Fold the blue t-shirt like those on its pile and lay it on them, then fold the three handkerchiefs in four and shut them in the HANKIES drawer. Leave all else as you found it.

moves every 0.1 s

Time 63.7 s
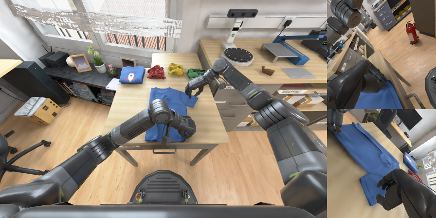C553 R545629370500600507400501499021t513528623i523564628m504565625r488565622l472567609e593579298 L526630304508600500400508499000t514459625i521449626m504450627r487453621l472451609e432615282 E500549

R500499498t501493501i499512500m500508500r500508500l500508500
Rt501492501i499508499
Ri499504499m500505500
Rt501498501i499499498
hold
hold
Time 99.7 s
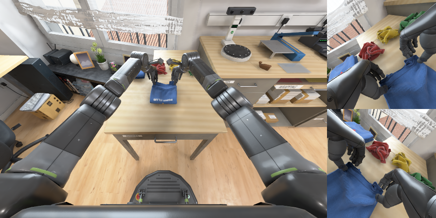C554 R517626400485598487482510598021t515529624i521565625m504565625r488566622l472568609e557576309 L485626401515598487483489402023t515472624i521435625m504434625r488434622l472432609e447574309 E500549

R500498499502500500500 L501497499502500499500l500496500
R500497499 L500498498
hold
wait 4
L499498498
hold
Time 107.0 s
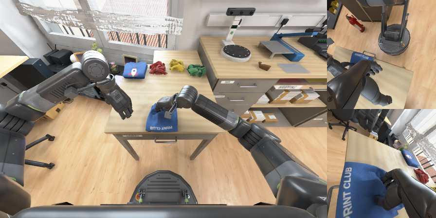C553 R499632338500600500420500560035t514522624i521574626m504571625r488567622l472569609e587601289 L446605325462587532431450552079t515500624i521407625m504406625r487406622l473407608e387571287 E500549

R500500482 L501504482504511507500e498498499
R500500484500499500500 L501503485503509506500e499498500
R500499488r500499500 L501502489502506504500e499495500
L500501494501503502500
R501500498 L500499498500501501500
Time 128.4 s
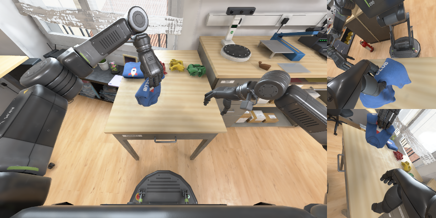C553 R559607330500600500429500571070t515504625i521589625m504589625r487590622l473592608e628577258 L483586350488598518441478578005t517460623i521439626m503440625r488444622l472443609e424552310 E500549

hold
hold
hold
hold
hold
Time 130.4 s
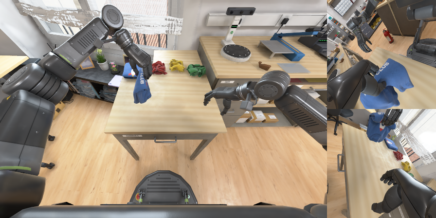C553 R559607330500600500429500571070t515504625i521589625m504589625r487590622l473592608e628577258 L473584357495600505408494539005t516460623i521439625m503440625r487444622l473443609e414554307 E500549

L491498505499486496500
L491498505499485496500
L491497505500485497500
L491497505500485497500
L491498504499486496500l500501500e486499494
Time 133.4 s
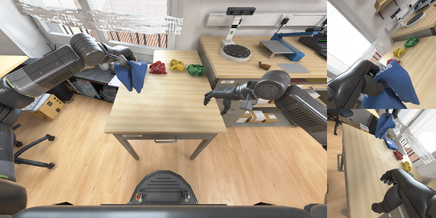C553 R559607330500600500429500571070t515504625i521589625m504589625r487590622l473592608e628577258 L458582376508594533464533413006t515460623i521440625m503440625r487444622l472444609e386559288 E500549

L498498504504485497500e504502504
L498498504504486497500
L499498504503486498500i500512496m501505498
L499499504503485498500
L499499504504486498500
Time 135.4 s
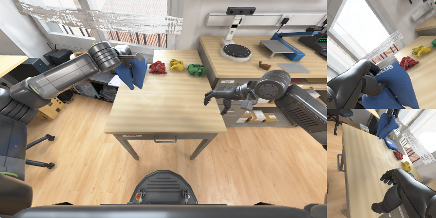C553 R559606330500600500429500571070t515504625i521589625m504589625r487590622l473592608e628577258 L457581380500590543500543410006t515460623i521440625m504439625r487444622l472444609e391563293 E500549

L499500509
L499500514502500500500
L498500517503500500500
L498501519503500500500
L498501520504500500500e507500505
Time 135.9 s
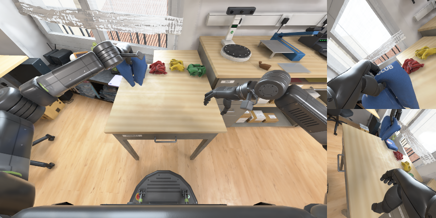C553 R559606330500600500429500571070t515504625i521589625m504589625r487590622l473592608e628577258 L456582389500589546500546411006t515460623i521440625m504439625r487444622l472444609e394564295 E500549

L499502519504500500500
L499502519504500500500
L498505518505500500500m500506498
L498506517506500500500
L498510514507500500500t502485494
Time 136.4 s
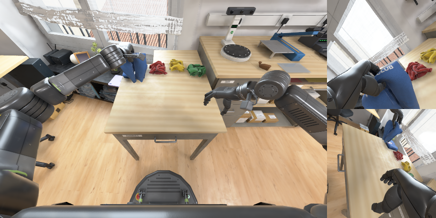C553 R559607330500600500429500571070t515504625i521589625m504589625r487590622l473592608e628577258 L456585399499585553500553415006t515460623i521440625m504439625r487444622l472444609e398566298 E500549

L498514511507500500500
L499518505506500500500
L500519499505500499500
L499519496504500499500
L499519495503500500500e499512495
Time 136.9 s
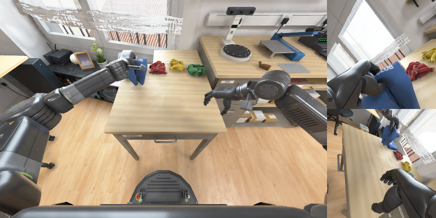C553 R559607330500600500429500571070t515504625i521589625m504589625r487590622l473592608e628577258 L455595401500580561500561420005t514460623i521440626m504439625r487444622l472444609e399574296 E500549

L499519494503500500500e499511495
L500520492503500500500e498513494
L500519490503500500500
L500517488503500500500
L499515487
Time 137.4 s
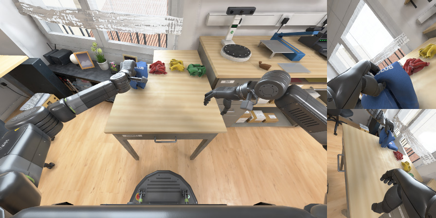C553 R559606330500600500429500571070t515504625i521589625m504589625r487590622l473592608e628577258 L456605397500577564500564423005t515460623i521440626m504439625r487444622l472444609e398581292 E500549

L499515485502500500500
L499515485502500500500
L499515484502500500500
L499514484502500500500
L499514484503500500500e496508491
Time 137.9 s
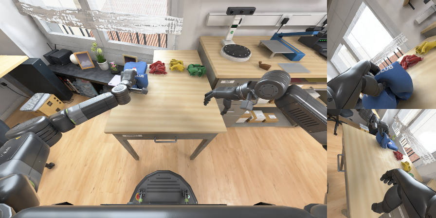C553 R559607330500600500429500571070t515504625i521589625m504589625r487590622l473592608e628577258 L455613389500574567500567426005t515460623i521440626m504439625r487444622l472444609e395587287 E500549

L500513483
L500513483502500500500
L500513483502500500500
L499513483502499500500
L499512482502500500500
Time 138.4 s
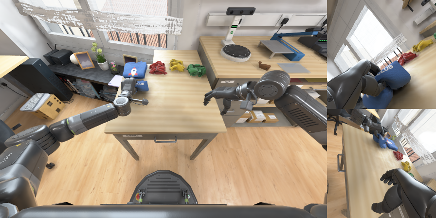C553 R559607330500600500429500571070t515504625i521589625m504589625r487590622l473592608e628577258 L456621380499572570500570428005t515460623i521440626m504439625r487444622l472444609e393592282 E500549

L500511481502500500500
L500510480502500500500
L500509480502500500500
L499508481e494503491
L499507480
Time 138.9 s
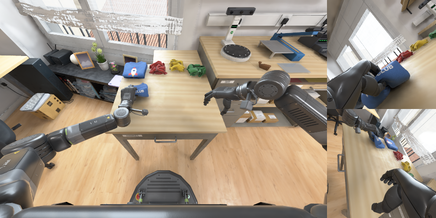C553 R559607330500600500429500571070t515504625i521589625m504589625r487590622l473592608e628577259 L455626371499569572500572431005t515460623i521440626m504439625r487444622l472444609e391596276 E500549

L500507479
L500506480
L499504483
L499503487
L500501493
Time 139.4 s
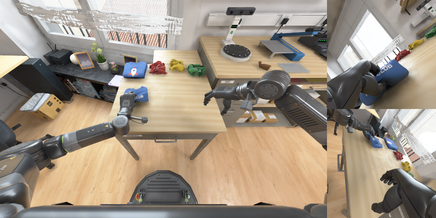C553 R559607330500600500429500571070t515504625i521589625m504589625r487590622l473592608e628577259 L455629362499570572500572430005t515460623i521440626m504439625r487444622l472444609e388597271 E500549

hold
hold
hold
hold
R492497503500501501500t500501500i500499500m500499500r500499500l500499501
R482494507501502501500t500503500i500498500r500498500l500498501
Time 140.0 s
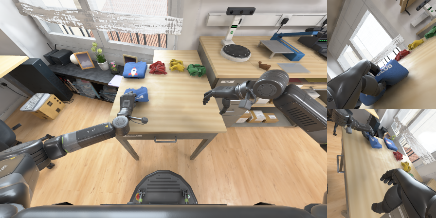C553 R557606331499600500430499571070t515504625i521589625m504589625r487590622l472592608e627578260 L456628362499570572500572430005t515460623i521440626m504439625r487444622l472444609e388598271 E500549

R472493512501502501500t500501500m500498500
R467492515501503501500t500502500i500498500r500498500l500497501
R464493515501504501500t500508500i500495500m500497500
R463493515502504501500t500499500i500499500m500499500r500498500l500498500
R463494515502503501500t500504500i500497500m500498500l500499500
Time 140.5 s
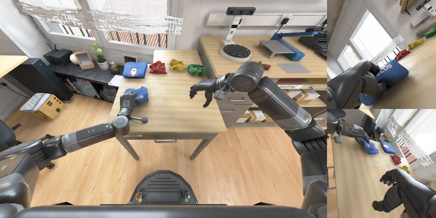C553 R540603339498600502434497575062t515509625i521585625m504586625r488587622l473588609e616584275 L456629362499570572500572430005t515460623i521440626m504439625r487444622l472444609e388598271 E500549

R463495515502503501500t500499500i500499500m500498500r500498500l500499500
R463496514502503501500t500504500i500497500m500499500r500498500l500499500
R463497514502504501500t500500499i500499500m500498500r500498500l500498500 L500499499501500499500
R463498514502504501500t500502500i500498500m500499500r500498500
R462498514502504501500t500508500i500495500m500497500r500498500l500498500
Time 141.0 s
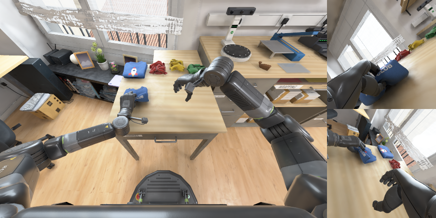C553 R520602348496600505439494579058t515511624i521582625m504584625r488584622l473586609e600588289 L456629362500569572501572431005t515460623i521440626m504439625r487444622l472444609e389598271 E500549

R463498514502503501500t500502500i500499500m500499500r500498500
R462498514502503501500t500506500i500497500m500498500r500498500 L500499499
R463499513502504502500t500497500i500502500e469499517
R462500512501504502500t500498500i500501500m500498500l500499500
R464502512501503502500m500499500
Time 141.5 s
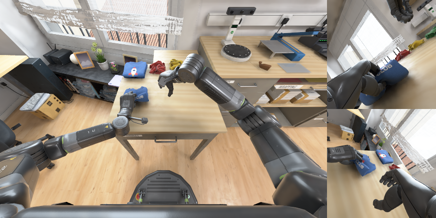C553 R500602355494600507445491583053t515513625i521581625m504582625r488582622l473584609e583588299 L456629362500569572501572431005t515460623i521440626m504439625r487444622l472444609e389598270 E500549

R463503512501503502500m500499500
R463505512501503502500
R463505512501504502500r500499500
R464507512501504502500
R465509511502504503500t500501500l500499500
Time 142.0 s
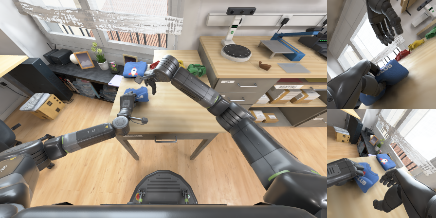C553 R480605362492599508450489586054t515513624i521581625m504581625r488581622l473583609e565588304 L456629362500569572501572431005t515460623i521440626m504439625r487444622l472444609e389598270 E500549

R470516510502504503500i500499500m500499500
R476524507501504503500
R486532504501503502500
R494535501
R499532500e500511493
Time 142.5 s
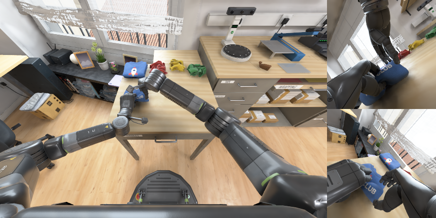C553 R471621365489599510455486588052t515513624i521580625m504580625r488581622l473582609e555594301 L456629362500569572501572431005t515460623i521440626m504439625r487444622l472444609e389598270 E500549

R501524499
R502512499
hold
hold
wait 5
Rt500501500i500499500r500495500l500496500
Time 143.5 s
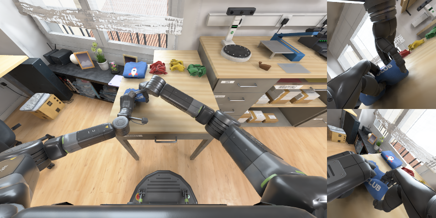C553 R471626365489599510455486588052t515513624i521580625m504580625r488581622l473582609e555596300 L456629362500569572501572431005t515460623i521440626m504439625r487444622l472444609e389598270 E500549

Rt500506500i500496500m500498500r500493500l500494500
Rt500502500i500498500r500498500l500499500
Rt500505500i500497500r500496500l500497500
Rt500499500i500499500m500498500r500502500l500502500
R501498499
Rt500501500m500499500r500498500l500498500
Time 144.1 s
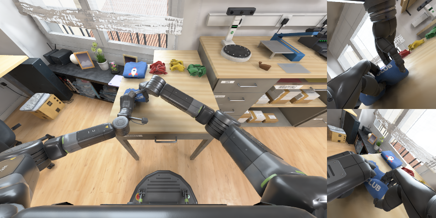C553 R471625365489599510455486588046t515516625i521577625m504577625r488577622l473579609e555596300 L456629362500569572501572431005t515460623i521440626m504439625r487444622l472444609e389598270 E500549

R501499499t500509499i500496500m500498500r500495500l500495500
Rt501517497i500492499m500497499
Rt500502500i500499500m500499500r500499500l500499500
Rt500506499i500495499m500496499r500496500l500496500
Rt501510498i500493499m500494500r500496500l500495500
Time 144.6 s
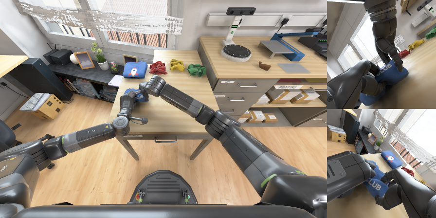C553 R471626365489599510455486588031t515527623i521571625m504574625r488571622l472573609e555596300 L456629362500569572501572431005t515460623i521440626m504439625r487444622l472444609e389598270 E500549

R501500499t501516496i500490498m500493499
Rt501514496i500491498m500494499r500497500l500497500
Rt501510497i500493499m500495499r500496500l500496500
Ri500494499m500496499r500495500l500496500
Rt500505499m500496500l500496500
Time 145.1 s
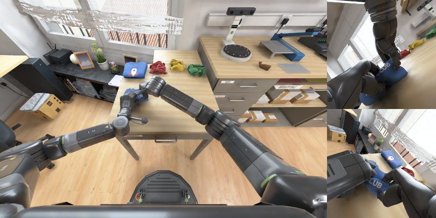C553 R471626365489599510455486588008t516541620i521562624m504565624r488565622l472567609e555596300 L456629362500569572501572431005t515460623i521440626m504439625r487444622l472444609e389598270 E500549

Rt500506499i500494499m500497500r500497500l500497500
Rm500497500r500497500l500497500
Rt501507498i499493499m500497500r500497500l500497500
Rt501508497i499492498m500496499r500497500l500497500
Rt501509497i499491498m500496499
Rm500496499r500498500l500498500
hold
Rt501510496i500491497m500496499r500498500l500498500
Rt501511496i500490497
hold
Rr500499500
Rm500496499l500499500
Rr500499500
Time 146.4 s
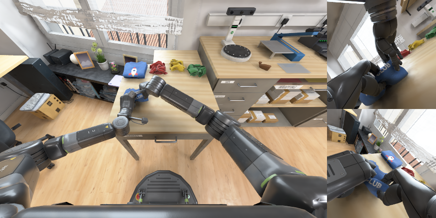C553 R471626365489599510455486588005t517541622i521561625m504560624r488557622l472559609e555596300 L456629362500569572501572431005t515460623i521440626m504439625r487444622l472444609e389598270 E500549

Rt501512496i499490497
Rr500499500
Ri500489497 L501498499499500500500
Rr500499500l501499500 Lt502487495i499511496
Rt501513495i500488496m500495498 L500497499498500501500t501494498i500507498m500504499r500500499l500498500
Rr500499500 Lt501505501i500500499m500500499r500495500l500494500
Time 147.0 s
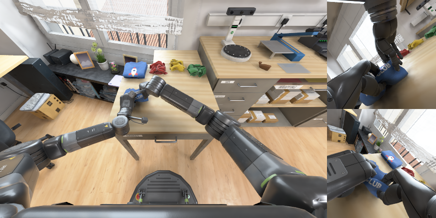C553 R471626365489599510455486588004t517541622i521561626m504560624r488556622l473558609e555596300 L456628362500571571500571429007t515461623i521440626m504439626r487443622l472443609e389597271 E500549

Rl500499500 L500498499498500500500t500508502i500498500m500499500r500494500
L501498498498500500500t500510502i500495500m500495500r500491500l500491500
L501497498498500500500t500509501i500495500m500495500r500494500
L501497499498500500500t500507500i500496500m500495500r500495500l500494500
L500498499498500500500i500496500m500496500r500496500l500495500
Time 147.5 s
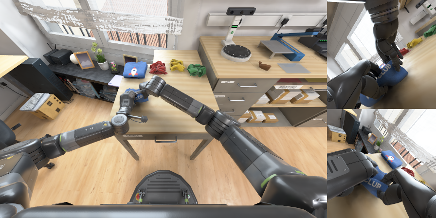C553 R471626365489599510455486588004t517541622i521561625m504560624r488555622l473557609e555596300 L456628361500573568500568427025t515474625i521434625m504434625r487434622l472432609e388596271 E500549

L501498499498500500500
L501498499498500500500t500503500i500496500m500496500r500496500l500495500
L501497499498500500500t500503500i500496500m500496500r500496500l500496500
L500497499498500500500t500505500i500495500m500495500r500495500l500495500
hold
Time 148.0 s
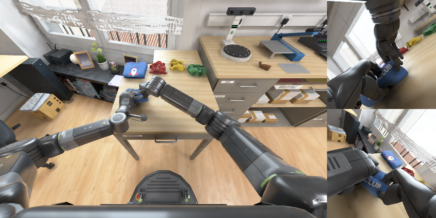C553 R471626365489599510455486588004t517541622i521561625m504560624r488555622l473557609e555596300 L456628361500576565500565424035t515478625i521428625m504428625r487427622l472425610e388595272 E500549

L501498498499500500500t500504500i500496500m500496500r500496500l500496500
hold
hold
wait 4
L503498499
hold
